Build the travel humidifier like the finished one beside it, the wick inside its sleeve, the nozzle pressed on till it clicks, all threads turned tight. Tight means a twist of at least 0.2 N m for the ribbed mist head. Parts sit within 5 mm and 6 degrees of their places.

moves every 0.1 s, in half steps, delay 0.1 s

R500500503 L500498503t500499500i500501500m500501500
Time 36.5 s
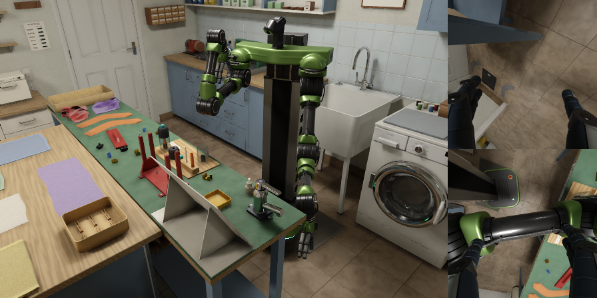C528 R494619685500600500449500414126t500425646i512574647m488574647e472644645 L580772512491588453549545575126t500575645i512426647m488426647e596701608

L505500504499496504500t500491500i500509500m500509500
L509504508500492510500t500488500i500512500m500512500
L519508515501484521500i500508500m500508500
L526510521502478533500t500487503i500509502m500509502
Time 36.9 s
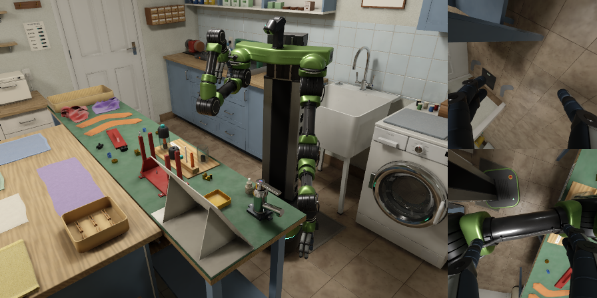C528 R494619685500600500449501414126t500425646i512574647m488574647e472644645 L581772513488587453543548577110t500564646i512437647m488437647e598703610

L536510529501470542500t500498500i500502500m500502500
L540506533501464550500t500485501i500512501m500512501
L540500533501464550500t500471499i500523501m500523501
L534492531501466547500t500497500i500503500m500503500
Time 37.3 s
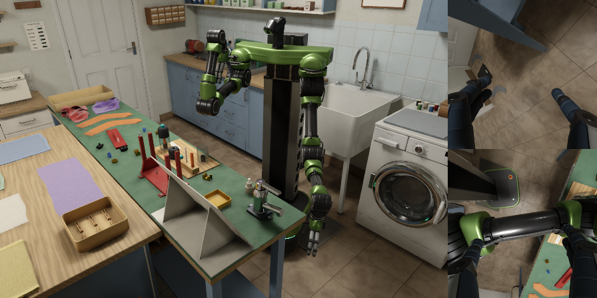C528 R494619685500600500449500414126t500425646i512574647m488574647e472644645 L588774518474582449512555583083t500548647i512448648m488448648e607710618

L527490524501474537500t500514498i500491498m500491498
L519490518499482527500t500521498
L511492512499490517500
hold
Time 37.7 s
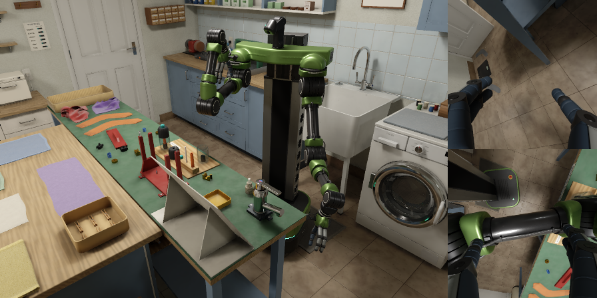C528 R494619685500600500449500414126t500425646i512574647m488574647e472644645 L591773521467577446491555583101t500560646i512442647m488442647e611713623

hold
Li500499500m500499500
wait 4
L500496503
hold
hold
hold
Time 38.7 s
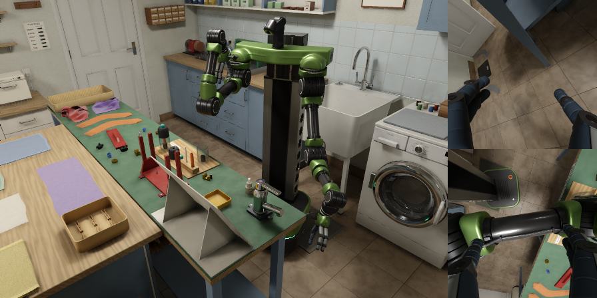C528 R494619685500600500449500414126t500425646i512574647m488574647e472644645 L592772522465576445489555583105t500562645i512439646m488439646e611714624

R500496503 L499496502
R500492503e499494502 L499490502e500490497
R500484503e499486502 L499480502e500482497
R499474504e499478502 L500470503e500472497
R499466504e499470502 L500464503e500464497
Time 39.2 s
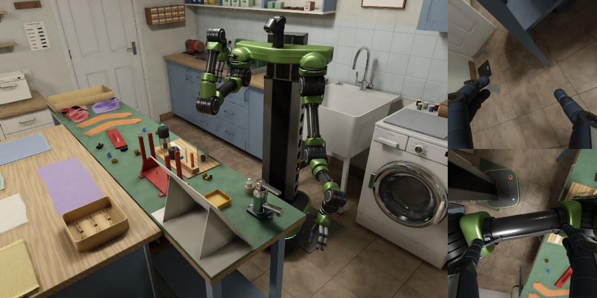C528 R494618685500600500449500414126t500425646i512574647m488574647e472643645 L592770522465576445489555583105t500562645i512439646m488439646e611712624

R499456504e499460502 L500456503e500456497
R500448503e500452500 L499448502e500450497
R500440503e500444500 L499438502e500448497
R500440503e500442500 L499436502e500448497
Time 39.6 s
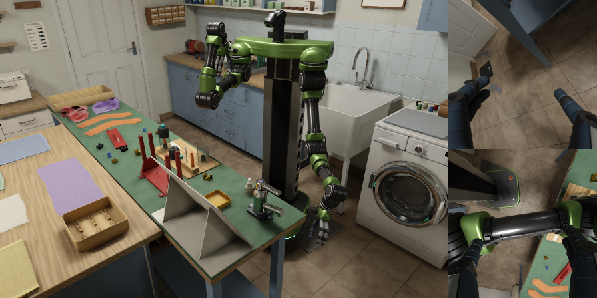C528 R494609685500600500449500414126t500425646i512574647m488574647e472635645 L592762522465576445489555583105t500562645i512439646m488439646e611705624

R500446503e500448500 L502442501e500448497
R500448503e500452500 L500446503e500448497
R500448503e499452502 L500448503e500448497
R499448504e499452502 L500448503e500448497
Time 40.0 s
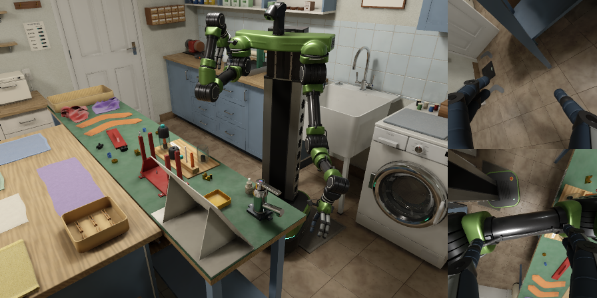C528 R494598685500600500449501414126t500425646i512574647m488574647e472623645 L592751522465576445489555583105t500562645i512439646m488439646e611694624

R499448504e499452502 L500448503e500448497
R499450504e499454502 L500448503e500448497
R500450503e500454500 L499448502e500448497
R500452503e500456500 L499450502e500448497
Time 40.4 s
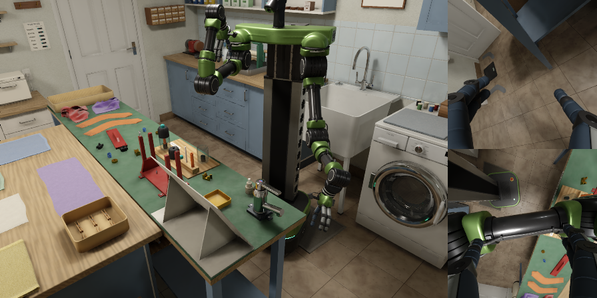C528 R494590685500600500449501414126t500425646i512574647m488574647e472616645 L592743522465576445489555583105t500562645i512439646m488439646e611687624

R500448503e500452500 L500446500e500448497
R499450504e499454502 L502448501e500448497
R499450504e499454502 L500448503e500448497
R499450504e500454500 L500448503e500448497
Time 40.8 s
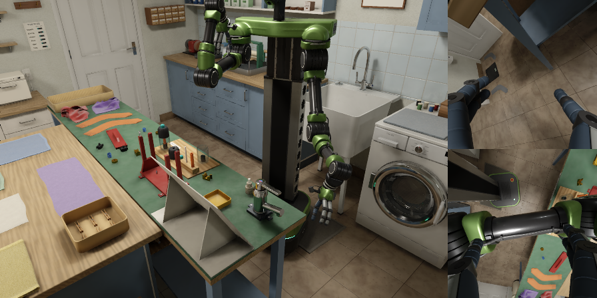C528 R494580685500600500449501414126t500425646i512574647m488574647e472605645 L592733522465576445489555583105t500562645i512439646m488439646e611676624

R500450503e500454500 L500448503e500448497
R500452503e500454500 L499450502e500448497
R500450503e500454500 L499448502e500448497
R500450503e500454500 L499448502e500448497
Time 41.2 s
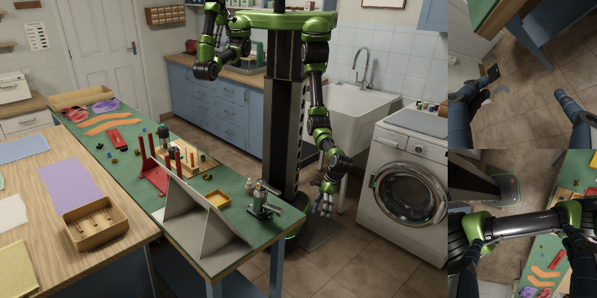C528 R494572685500600500449500414126t500425646i512574647m488574647e472598645 L592725522465576445489555583105t500562645i512439646m488439646e611669624

R499448504e500452500 L500446503e500448497
R499448504e499452502 L500446503e500448497
R499452504e499456502 L500450503e500448497
R499452504e500456500 L500450503e500448497
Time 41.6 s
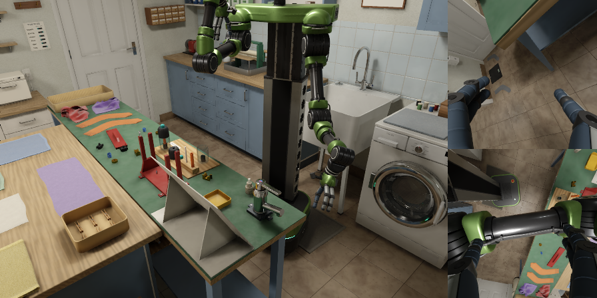C528 R494563685500600500449501414126t500425646i512574647m488574647e472589645 L592715522465576445489555583105t500562645i512439646m488439646e611660624

R500450503e500454500 L500448503e500448497
R500450503e500454500 L500448503e500448497
R500450503e500454500 L500448503e500448497
R499450504e499454502 L500448503e500448497
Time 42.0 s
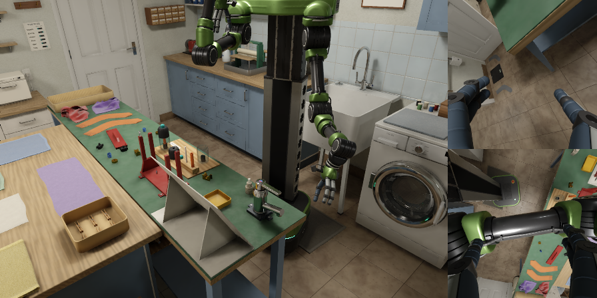C528 R494554685500600500449500414126t500425646i512574647m488574647e472580645 L592707522465576445489555583105t500562645i512439646m488439646e611651624

R499448504e499452502 L499448502e498448496
R499450504e500452500 L499448502e498448496
R499452504e500454500 L499450502e498448496
R500456503e502460501 L500454503e500448497
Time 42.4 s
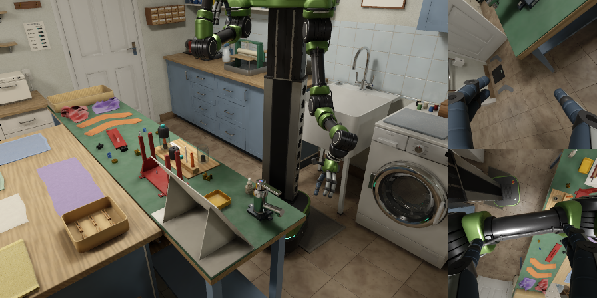C528 R494545685500600500449500414126t500425646i512574647m488574647e472571645 L592698522465576445489555583105t500562645i512439646m488439646e611642624

R500462503e502466501 L500460503e500448497
R502470504e502476501 L500470503e500458497
R501480506 L500478503e500474497
hold
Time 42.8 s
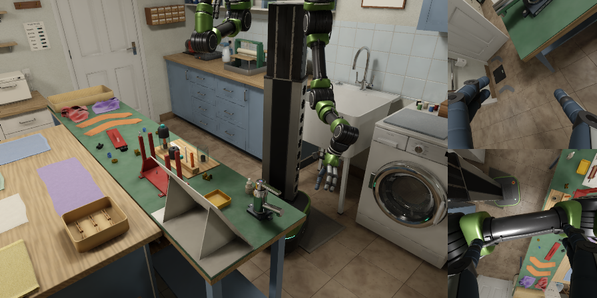C528 R494539685500600500449501414126t500425646i512574647m488574647e472564645 L592692522465576445489555583105t500562645i512439646m488439646e611633624

hold
hold
R500500500501506493500t500504500i500496500m500496500 L494496508499500502500t500496500i500505500m500505500
R498504496503512484500t500512500i500488500m500488500 L487498513499500504500t500488500i500513500m500513500
